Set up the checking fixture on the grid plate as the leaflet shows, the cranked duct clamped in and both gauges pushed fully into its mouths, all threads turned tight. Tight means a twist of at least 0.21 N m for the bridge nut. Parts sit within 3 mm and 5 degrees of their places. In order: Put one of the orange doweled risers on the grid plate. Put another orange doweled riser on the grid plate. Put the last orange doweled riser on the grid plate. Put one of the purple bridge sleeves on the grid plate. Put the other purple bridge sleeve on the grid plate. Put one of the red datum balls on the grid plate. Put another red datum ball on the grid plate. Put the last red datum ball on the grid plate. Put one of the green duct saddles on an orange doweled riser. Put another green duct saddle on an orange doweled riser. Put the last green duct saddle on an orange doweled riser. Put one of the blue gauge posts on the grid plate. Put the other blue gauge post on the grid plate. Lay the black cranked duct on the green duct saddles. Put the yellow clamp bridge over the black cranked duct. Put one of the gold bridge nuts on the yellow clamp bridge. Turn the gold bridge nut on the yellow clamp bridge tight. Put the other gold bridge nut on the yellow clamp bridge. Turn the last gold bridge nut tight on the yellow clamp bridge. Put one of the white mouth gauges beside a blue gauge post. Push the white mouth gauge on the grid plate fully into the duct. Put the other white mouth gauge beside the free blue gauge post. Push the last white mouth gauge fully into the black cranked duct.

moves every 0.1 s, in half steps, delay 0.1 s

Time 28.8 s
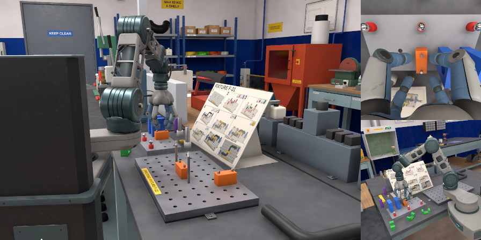C513 R476577578500600501541500591055t500463657i537500657m500537658r463500657e460479515

R498556499t500510500
R499546502500500500500t500505500i495500500m500495500
R498528499t500505500i495500500m500495500r505500500
Rt500499500i500500499m500495500r505500500
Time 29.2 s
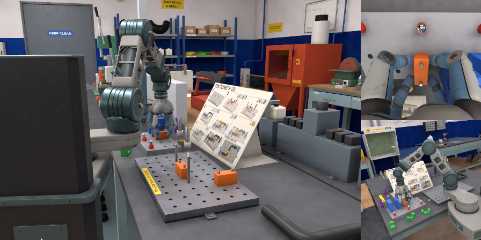C513 R476587578500600500541500591044t500469657i533500658m500533658r467500657e461481520

Ri501500500m500499500r501500500
Rt500505498i491500497m500492497r507500497
Rt500512495i481500493m500484493r515500493
Rt500516493i475500489m500477489r522500490
Ri477500490
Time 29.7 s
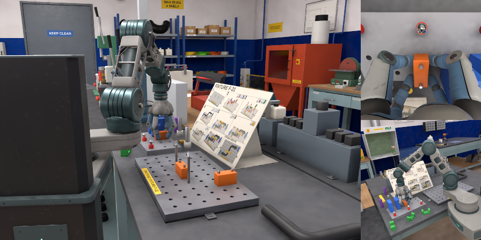C513 R476588578500600500541500591040t500471657i530500657m500530657r470500657e461482520

hold
Rt500513495e494494508
Re488488514
R500500500e483486517
Re481488516
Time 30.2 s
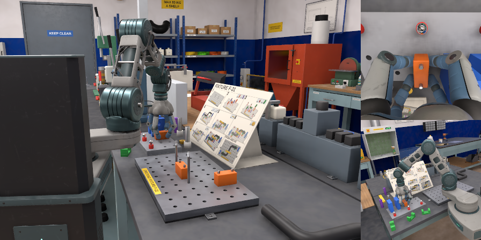C513 R476588578500600500541500591039t500472656i530500657m500529657r471500656e460480521

Re479490517
Re479490517
Re477492518
Re476494517
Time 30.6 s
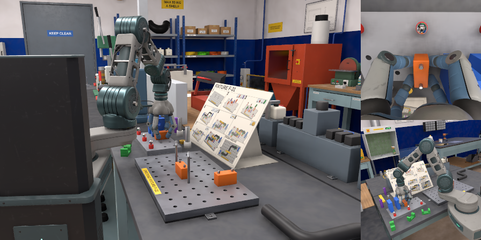C513 R476588578500600500541500591039t500472656i530500657m500529657r471500656e456478525

Re474496516
Re474496516
Re473498518
Re472498519
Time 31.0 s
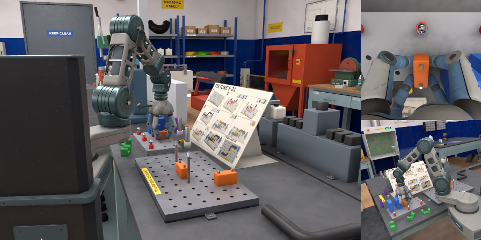C513 R476588578500600500541500591039t500472656i530500657m500529657r471500656e451477528

Re473500518
Re473500518
Re473502518
Re473504518
